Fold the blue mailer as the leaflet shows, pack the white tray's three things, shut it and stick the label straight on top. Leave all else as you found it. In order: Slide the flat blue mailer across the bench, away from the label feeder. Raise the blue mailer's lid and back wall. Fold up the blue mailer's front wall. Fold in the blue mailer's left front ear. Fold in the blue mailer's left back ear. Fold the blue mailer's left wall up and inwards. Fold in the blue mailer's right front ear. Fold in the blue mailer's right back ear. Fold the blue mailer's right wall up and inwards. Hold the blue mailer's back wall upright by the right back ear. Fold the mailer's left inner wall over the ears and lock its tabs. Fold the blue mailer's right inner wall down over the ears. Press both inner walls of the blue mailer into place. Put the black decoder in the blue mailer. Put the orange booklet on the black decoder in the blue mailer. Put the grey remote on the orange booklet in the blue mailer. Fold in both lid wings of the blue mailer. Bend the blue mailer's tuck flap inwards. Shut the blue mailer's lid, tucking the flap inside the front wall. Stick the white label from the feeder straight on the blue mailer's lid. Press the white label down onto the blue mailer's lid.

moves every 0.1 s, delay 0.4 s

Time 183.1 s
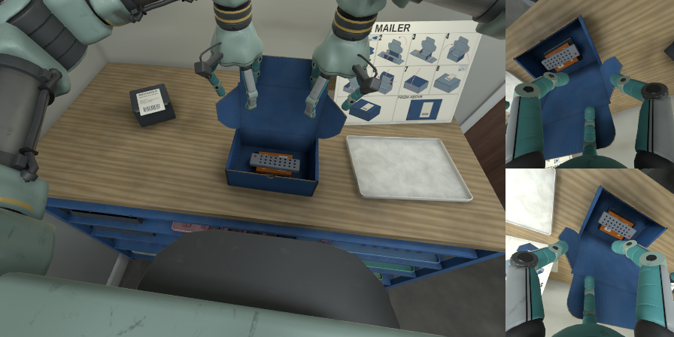C556 R537580348500600510402498521074t500455647i539523647m461522647e595531305 L491580356505599510401504510067t500541646i536479646m465480646e423537328 E507555

R540498511495466506500 L484472523509524460500t500497500i496502500m503502500
R540498511494466506500m500501499 L493480521508522463500t500490498i488507496m511507496
R540498511494466506500 L510497515506516473500t500503502i503498503m496498503
R540499511494466506500 L527513509t500495499i493504498m507504498
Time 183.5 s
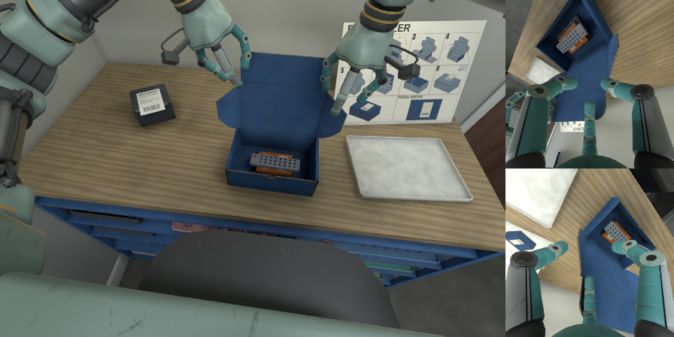C556 R549580352492600501401493486074t500455647i539523647m461522647e603530300 L487570363549587509417542537040t500528646i524486646m477486646e404552322 E507555

R540498511495466506500m500500501 L534521503t500504502i506497503m494496503
R538498510495467506500 L532521500
R528497506497476504500 L522514498
R515498503498485502500
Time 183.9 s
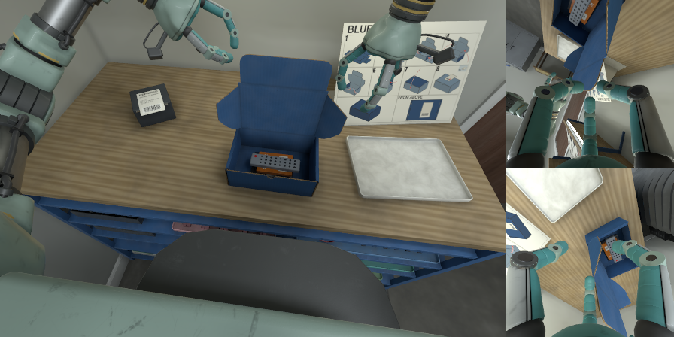C556 R561580355487599491413484453074t500455647i539523647m461523646e604529300 L486565369577563501447564556024t500521645i516490644m484491644e403563320 E507555

R506498500
hold
hold
hold
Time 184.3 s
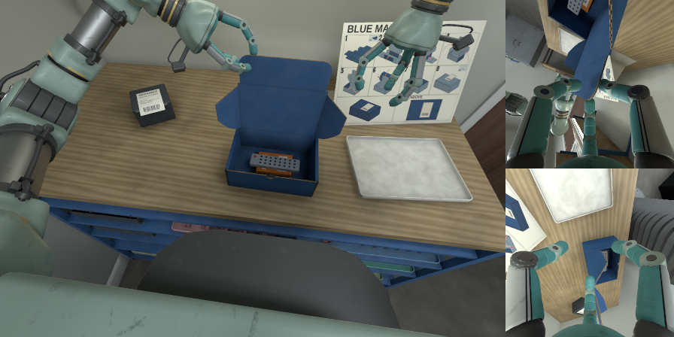C556 R571580358486597481433477429074t500455647i539523647m461523647e600526301 L495571369579561500450565558031t500524646i520488646m480488646e407568322 E507555

Lt500496500i496502500m503502500
Lt500495500m504502500
Lt500495500i496502500m504503500
Lt500495500i496503500m504503500
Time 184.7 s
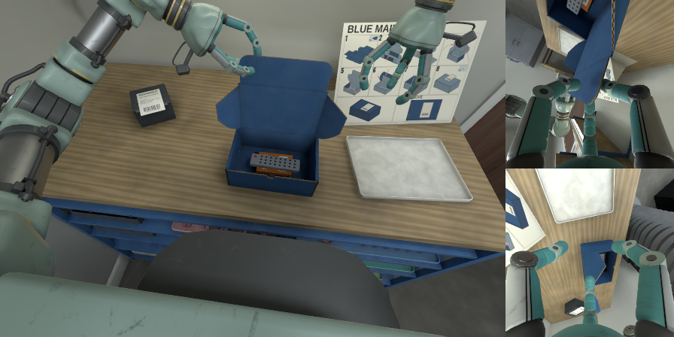C556 R573580359487597480436476427074t500455647i539523647m461523647e599526301 L496571369580561500450565558032t500524647i521488647m479488646e408568322 E507555

Lt500495500i496503500m504503500
Lt500495500i496503500m504502500
Lt500495500i495502500m505502500
Lt500495500i495502500m505502500
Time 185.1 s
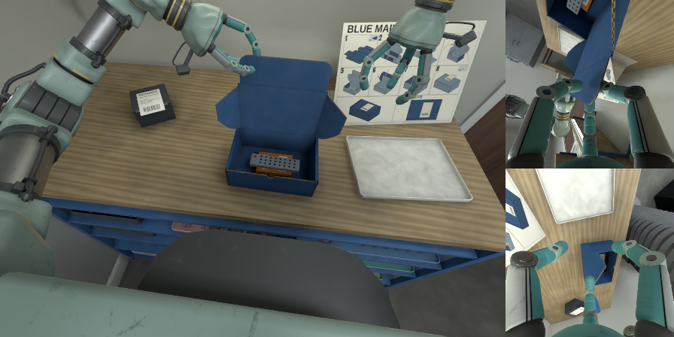C556 R573580359487597480436476427074t500455647i539523647m461523647e599526301 L496571369580561500450565558022t500518647i517490647m483490647e408568322 E507555

Lt500495500i495502500m504503500
Lt500495500i495503500m505503500
Lt500495500i497502500m505503500
Lt500494499i500501499
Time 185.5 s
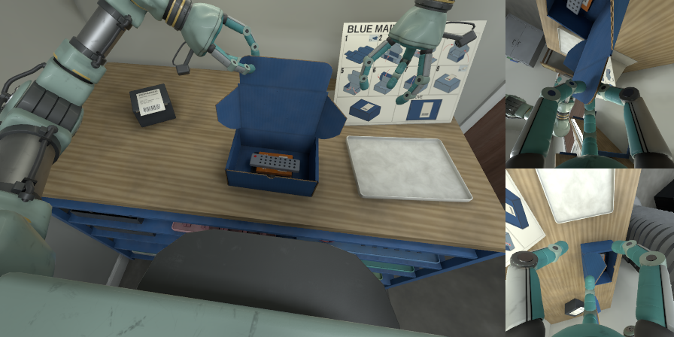C556 R573580359487597480436476427074t500455647i539523647m461523647e599526301 L496571369580561500450565558011t500512647i512493647m488493647e408568322 E507555

Lt500496499i497502498m504502499
Lt500491495i487508493m511506493
Lt500484490i477513485m520511485
Lt500479485i471517478m526515478
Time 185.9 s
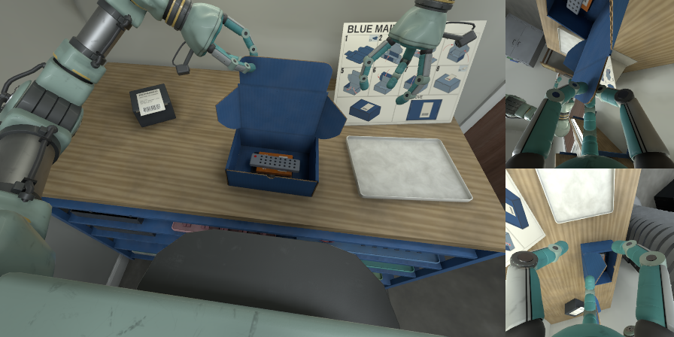C556 R573580359487597480436476427074t500455647i539523647m461523647e599526301 L496571369580561500450565558004t500508648i511494648m492496648e408568322 E507555

L500499499502500499500m525514479
L500499501511501498500
L500501502523502497500t500480487m524514480
L500504501532503497500
L499507498536504497500
L499510495537506498500
